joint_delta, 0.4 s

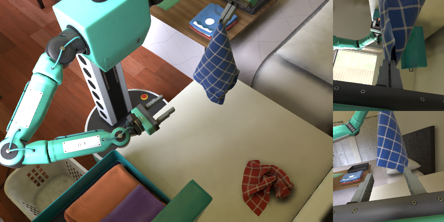R joints 50 65 -69 124 3 26 -114, 476 -102 1020, 17 98 12, 98 -17 0, 61. L joints 112 55 -81 101 143 -70 -39, 526 146 1272, -1 -82 -58, 100 -1 0, 2. Torso joints 585. Base. Camera 1048 -603 2059, -43 38 -82, 73 69 -7

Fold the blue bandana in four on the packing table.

R488497507496500505493500 L496494505496494486471498 B500500500
